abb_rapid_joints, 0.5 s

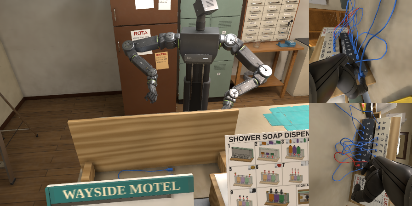R joints 62 79 -95 130 0 -46 27, 473 -301 185, 56 -47 -68, 64 77 0, 16, tips 14 19 91, 14 59 91, 5 36 62, -8 34 56, -18 33 50. L joints 36 52 -65 107 8 -37 -3, 555 196 116, 65 33 -68, -45 90 0, 5, tips 15 -27 90, 15 -50 92, 6 -38 53, -8 -35 47, -18 -35 43. Torso joints 815. Base. Camera 1737 30 1019, -82 -19 -54, -20 98 -4
T_ROB_R: MoveAbsJ [62.0,78.9,-95.4,129.8,-0.3,-45.9,27.1], vmax, fine, tool0;
T_ROB_R: g_MoveTo 15.9;
T_ROB_R: Set_thumb [13.8,19.1,90.9];
T_ROB_R: Set_index [14.3,58.9,91.1];
T_ROB_R: Set_middle [4.8,36.2,62.4];
T_ROB_R: Set_ring [-8.1,33.7,55.6];
T_ROB_R: Set_little [-17.9,32.9,50.2];
T_ROB_L: MoveAbsJ [36.4,51.7,-65.2,106.6,8.4,-37.2,-2.6], vmax, fine, tool0;
T_ROB_L: g_MoveTo 4.6;
T_ROB_L: Set_thumb [14.8,-26.7,90.3];
T_ROB_L: Set_index [15.2,-49.8,91.9];
T_ROB_L: Set_middle [5.6,-37.9,52.7];
T_ROB_L: Set_ring [-8.1,-35.3,47.4];
T_ROB_L: Set_little [-18.1,-34.6,42.9];
Set_torso [815.1];
Set_base [0.0,0.0,0.0];

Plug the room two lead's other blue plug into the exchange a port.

T_ROB_R: MoveAbsJ [62.1,78.9,-95.4,129.8,-0.2,-45.8,27.1], vmax, fine, tool0;
T_ROB_R: Set_thumb [13.8,18.4,91.0];
T_ROB_R: Set_index [14.3,58.8,91.2];
T_ROB_R: Set_middle [4.8,36.2,62.5];
T_ROB_R: Set_ring [-8.2,33.6,55.6];
T_ROB_R: Set_little [-17.6,33.1,49.8];
T_ROB_L: MoveAbsJ [57.8,43.3,-70.2,103.5,33.0,-43.6,-19.0], vmax, fine, tool0;
T_ROB_L: g_MoveTo 0.0;
T_ROB_L: Set_thumb [17.8,-47.7,77.7];
T_ROB_L: Set_index [19.9,-29.3,76.4];
T_ROB_L: Set_middle [5.7,-37.9,52.6];
T_ROB_L: Set_ring [-8.7,-35.8,46.8];
T_ROB_L: Set_little [-18.0,-35.1,42.9];
Set_base [-0.1,0.0,0.0];
